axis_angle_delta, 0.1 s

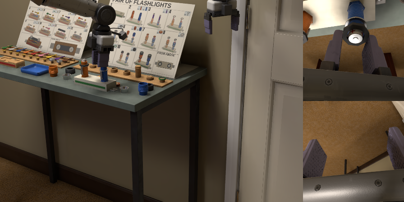R 103 -250 207, 0 -3 -100, 4 -100 3, 94. L 188 186 101, -4 12 -99, -96 -27 1, 32. Base. Camera -1505 541 609, 89 -29 -36, -31 -95 -1

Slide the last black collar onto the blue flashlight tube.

left position: 0.0 0.0 -0.5; rotation: -0.96 -0.28 0.00 6.4; gripper: 0.0
base: 0.0 0.0 0.0
